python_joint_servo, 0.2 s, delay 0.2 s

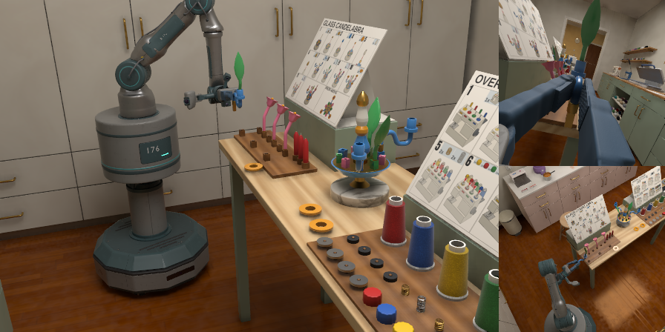R joints -49 42 138 -111 101 1, 486 172 894, 92 -35 19, -35 -94 -2, 11. Torso joints 19. Base. Camera 2015 -895 1330, -75 55 -36, 61 79 -5
arm.servo_j([-0.849, 0.725, 2.405, -1.932, 1.756, 0.012])
arm.gripper.move(0.011)
torso.move(0.019)
base.move(0.000, 0.000, 0.000)

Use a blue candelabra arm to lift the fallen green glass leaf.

arm.servo_j([-0.730, 0.743, 2.369, -2.054, 1.749, -0.003])
arm.gripper.move(0.006)
